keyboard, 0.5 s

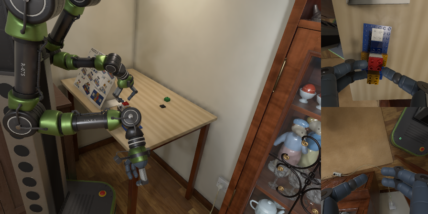R -24 639 582, -1 99 -12, -52 10 85, 25, tips 0 -22 130, 12 20 130, -12 20 130. L -134 582 1092, 1 100 0, 84 -1 54, 26, tips 0 22 129, 12 -21 131, -12 -21 131. Base. Camera 698, 5 48 88, 99 -11 0

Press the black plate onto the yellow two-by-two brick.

L> d61 r3 w50 q29 z3
